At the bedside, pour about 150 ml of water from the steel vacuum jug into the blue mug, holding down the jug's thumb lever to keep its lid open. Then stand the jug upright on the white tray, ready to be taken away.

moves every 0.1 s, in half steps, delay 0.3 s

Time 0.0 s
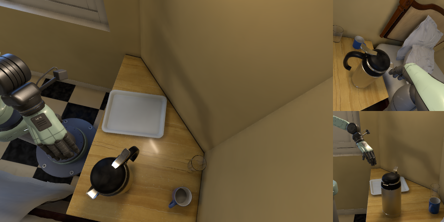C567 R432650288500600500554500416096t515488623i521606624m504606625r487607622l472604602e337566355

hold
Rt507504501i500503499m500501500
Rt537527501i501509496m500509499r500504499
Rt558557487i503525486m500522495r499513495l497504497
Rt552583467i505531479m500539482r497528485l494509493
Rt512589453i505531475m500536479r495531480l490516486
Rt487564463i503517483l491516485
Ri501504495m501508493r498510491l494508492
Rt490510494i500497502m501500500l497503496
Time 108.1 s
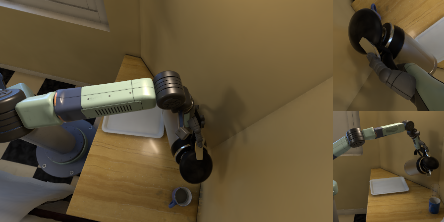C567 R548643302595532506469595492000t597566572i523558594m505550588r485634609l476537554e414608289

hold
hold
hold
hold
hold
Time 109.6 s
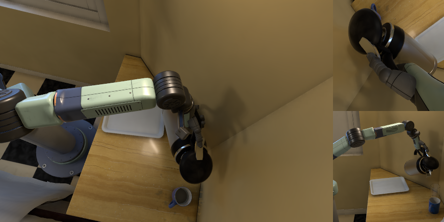C567 R548643302595532506469595492000t597566572i523558594m505550588r485634609l476537554e414608289

hold
hold
hold
hold
hold
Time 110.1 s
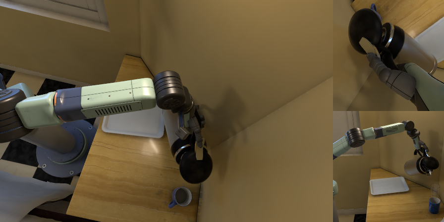C567 R548643302595532506469595492000t597566572i523558594m505550588r485634609l476537554e414608289

hold
hold
hold
hold
hold
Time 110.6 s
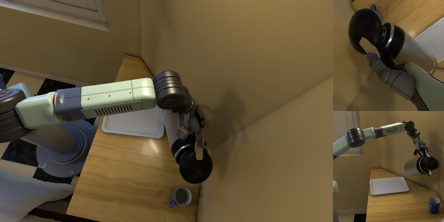C567 R548643302595532506469595492000t597566572i523558594m505550588r485634609l476537554e414608289

hold
hold
hold
hold
hold
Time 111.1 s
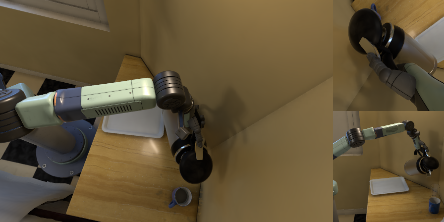C567 R548643302595532506469595492000t597566572i523558594m505550588r485634609l476537554e414608289

hold
hold
R488498506502502501500
R477500513494502501500
R464504520486502499500
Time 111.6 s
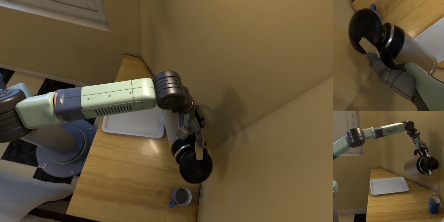C567 R548643302595532506469595492000t597566572i523558594m505550588r485634609l476537554e414608289

R456508524478504498500
R452512526474504497500
R450514525471504498500t478519501r499502498
R449514523470502499500r499504496
R447514525470502499500t478517502e473446550
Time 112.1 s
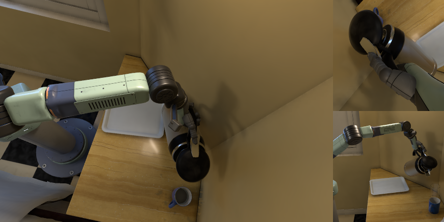C567 R542645305596529502472594481000t596569571i523558594m505548587r485632610l476537554e408599289

R449514526470502499500t478517502r501504495e475450554
R450514525469502501500r503506494e481458554
R451516523469502501500t478518501r505507494e486470547
R450518525467502500500e491476547
R450520535467502500500e497480549
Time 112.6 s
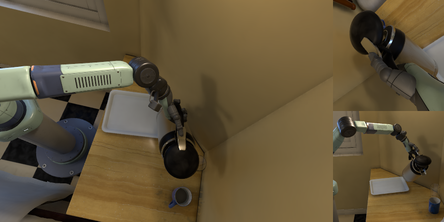C567 R532649311597523495477589461000t595570573i523558594m505547586r482632608l476537554e401588299

R450520547466502501500r504500501e505488552
R452518564468504502500t478517501r507498502e514496557
R455518577471504505500r509498503e521504560
R458516586473506505500t479516500r509501500e529512561
R461516589475506506500t480516500r506506496l500501502e532516563
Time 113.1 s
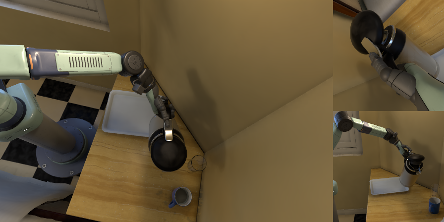C567 R522654317598518489479578442000t594572573i523558594m505547586r482630610l476537554e400583309

R462516590475506506500r501510492l500501503e535522566
R465516590475504506500e535526568
R464518588474504507500r494507495l499500501e537530570
R464518588474504507500t480515500r490506494l499501502e537534572
R464520588474506507500t479515501r490506494l498501503e536538577
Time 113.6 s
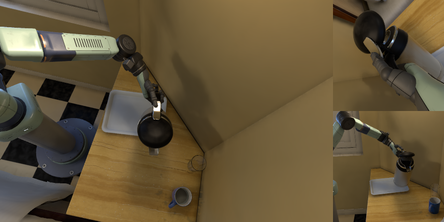C567 R514658334597516482476569432000t592574573i523559594m505547586r489627613l477537553e403585318

R464518588474506507500t479515501r491506494e535540578
R464520588473504509500r496510491l498502503e533544582
R462520587471504508500r503510492l499502503e530546582
R463520586471504508500
R465518584471504508500t479515500r509501500l501501503
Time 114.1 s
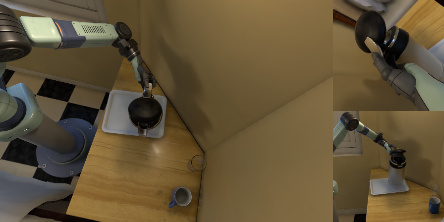C567 R507663353596514476472559424000t590576573i523560595m505547586r479630610l476536553e410590332

R467516578474504507500t478515500r509499502l501501505
R470516571474504507500t478516500r509498503
R474512556477504507500r509500501l500500505
R481508544478504508500t478515500r509504497l499501504
R487502526482502506500t478515500r506510492l498502503
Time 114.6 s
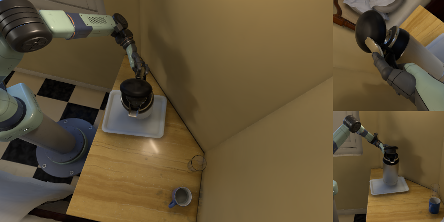C567 R499669371595511471469547417000t590577573i523560595m505547586r482629611l477537553e414599347

hold
Rt478515500r491508494l498503502
Rr490507494l498503502
R499494502483498509500t478515500
R499494502477500510500r491507494l498501503
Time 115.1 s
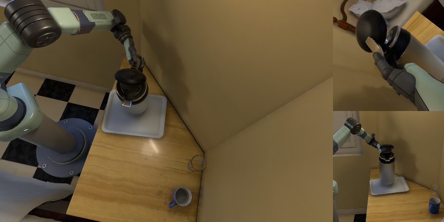C567 R495671380594509468467542415000t588579573i523561595m505547586r489628612l477536552e415604355

R497494500477500510500t478515499r496509492l499500504
R498496499480500510500r501511491l499499505
hold
R498494499484500508500
R498494499484500508500r509505497l501502503
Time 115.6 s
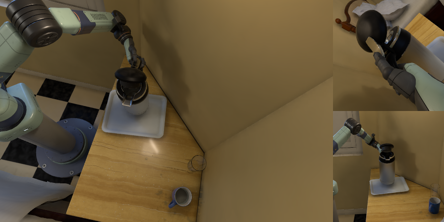C567 R495671380594508468467537413000t588580573i523561595m505547586r478630610l476537551e416605357

Rt477515499r509507495l501503503
R500494500485500509500r509509493l501504503
R500494500t476516499r508511491l500503503
Rr509511491
R498496499l498501504
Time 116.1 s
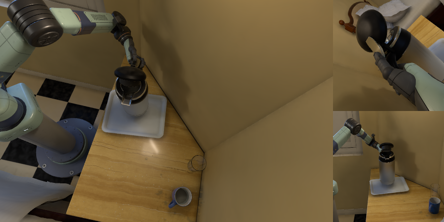C567 R495671380594508467467535412000t587580573i523562595m505547586r481630611l477536552e416605357

R497502495485500509500
R496510489483500509500
R494514485481500508500
R494516485481500508500
R494516485
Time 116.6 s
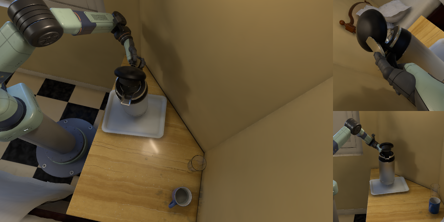C567 R495671380594508467467534412000t587580573i523562596m505547586r483630611l477537551e416606357

R495518486483500509500
R494518485481500508500
R495518486
R494516488481500508500
R496518492
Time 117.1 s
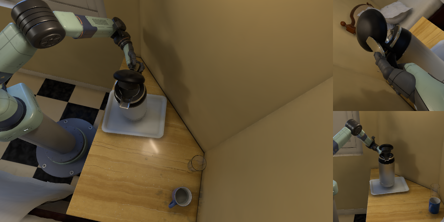C567 R494676377594507467467531411000t587581573i523562596m505547586r483630611l477537551e417608357

R497518498
R498520503
R501516508
R502514514
R504514518
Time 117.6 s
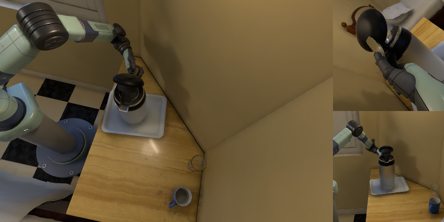C567 R493681375594506467466528410000t587581573i523562596m505547586r483630611l477537551e419611358

R502516520
R502514517
R502516514
hold
R500508503
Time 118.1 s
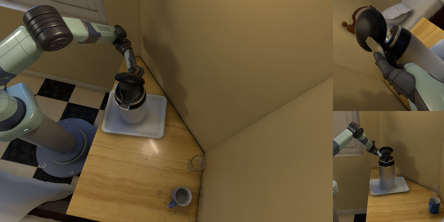C567 R494685378594506466466525409000t588580573i523562596m505547586r485631611l477537552e420615362

R500504500498498506500
R500504500
hold
Rt500502497i500502504m500502505r500494504l500500503
Rt513492487i500507505m500504507r501488507l499499505
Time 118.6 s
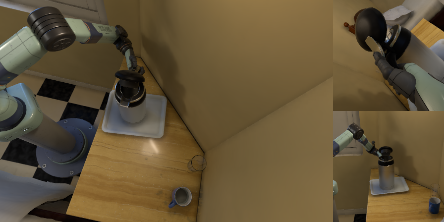C567 R494686380594505466465523409000t589579573i523562595m505547586r486631611l477537552e420617363

Rt516488485i500508504m500505507
Rt519480483i500508504m500506507l498500505
Rt516475485i500509503m500506507
R500506497512498494500t514470493i498509503m500507506l500502500
Rt508471498i497499503m499507506l501502497
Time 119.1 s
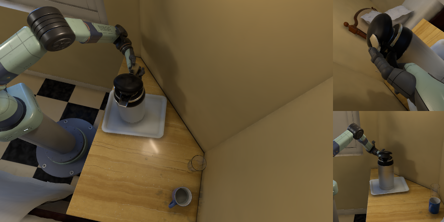C567 R494686380594506466465523409000t604569558i523569600m505552594r487620617l476536556e420617363

R500504500t504473501i497495503m499508506l502502495
Rt502477498i500495503m499508505l501500497
Rt501481496i501495502m500509505l500499499
Ri501495502m500509505
Ri500495502m500509504l500499501
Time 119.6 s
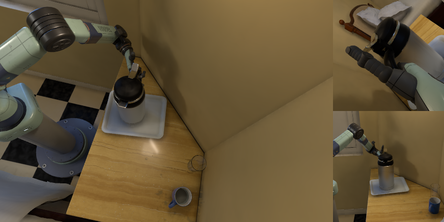C567 R494687380594506467467529410025t621528550i520573606m504563604r487619617l477538554e420616362

Ri500495502m500510504
Ri500495502m500510503
Ri500495502m500508503
Ri500495502m500506503
Ri500494501m500504503
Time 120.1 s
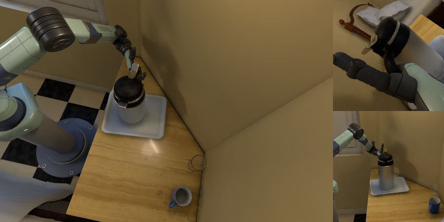C567 R494687380594506467467529410044t622513546i521567609m504577611r487619617l477537554e420616362

Ri500494501m500504503
Ri500495501m500504503
Ri500498502m500504502
Ri500503503m500504502
Ri499509504m500504502
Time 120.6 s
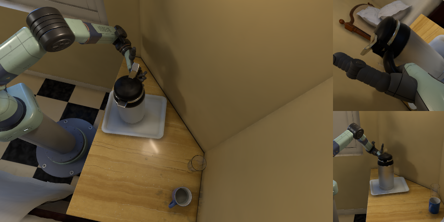C567 R494687380594506468467529410046t622512546i521561612m504586616r487619617l477537555e420616362

Ri499511504m500503502l499500500
Ri499511503m500503502
Ri500507502m500503502
Ri500502502m500503502
Ri501500502m500503502l501500500
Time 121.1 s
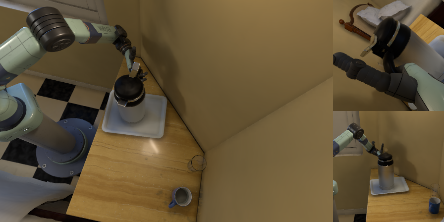C567 R494687380594506467467529410052t622512546i520568617m504592619r487619617l476537555e420616362

Rm500504502
Ri500501502m500504502
Rt500499500i500503502m500504501
Rm500504501
Ri501511501m500504501
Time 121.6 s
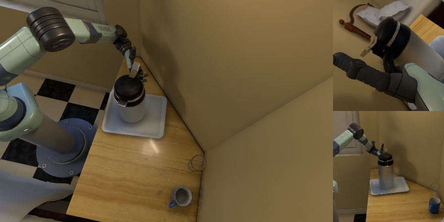C567 R494687380594506467467529410058t622512546i521574620m504597623r487619617l476537555e420616362

Ri500511501m500504501
Ri500509501m500504501
Ri500505501
Ri500504501
Ri500504501
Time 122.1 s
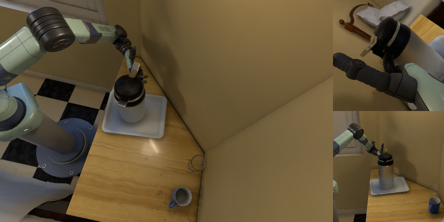C567 R494687380594506467467528410068t622511546i521585623m504604625r487619617l477537555e420616362

Ri500504501
Ri500505500
Ri500505500
Ri500505500
hold
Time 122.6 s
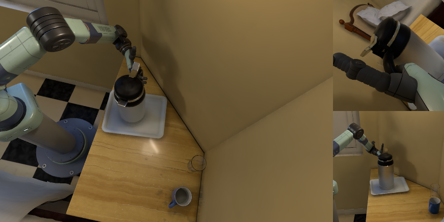C567 R494687380594506467467528410073t622511546i521592625m504606625r487619617l477537555e420616362

Ri500504500
Ri500504500
Ri500504500
R501500498i501504499
Ri501505499
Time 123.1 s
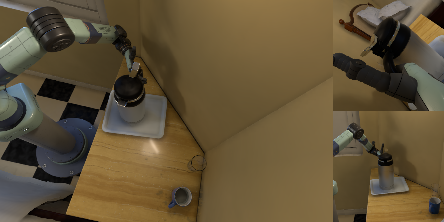C567 R494687380594506467467528410076t622511546i521599625m504606625r487619617l477537555e420616362

Ri501505499
hold
Ri500504499l499501500
Ri500505498
R497500500i500505498
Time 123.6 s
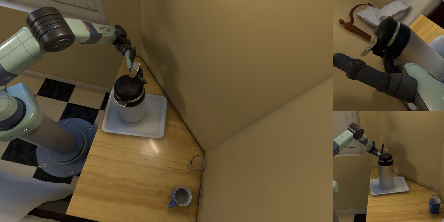C567 R495687380594506467467529410080t622511546i522607623m504606625r487619617l477537554e420616362

R485500503l499500500
R467500510
R448500515l500499501
R434500522e478478521
R427498524l501500500e468472534
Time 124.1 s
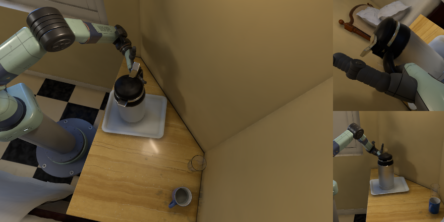C567 R493687380594506467467529410083t622511546i522612621m504606625r487619617l475538554e420616362

R425496528e457468545
R427492529e454468545
R428490533e449470549
R433486534e450472547
R437486535e456478539
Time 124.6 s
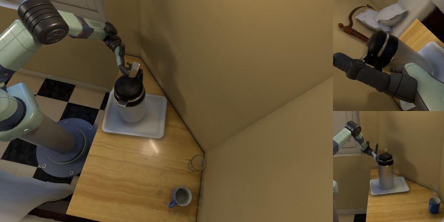C567 R479687385594506467467528410083t622511546i522613621m504606625r487619617l476537554e413610369

R443486531e460480535
R451490527e461484533
R468492518e470488525
hold
hold
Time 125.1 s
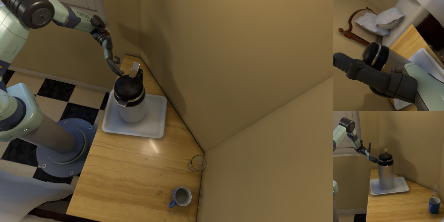C567 R466684391594506467467528410083t622511546i522613621m504606625r487619617l476537554e405605376

hold
hold
hold
hold
hold
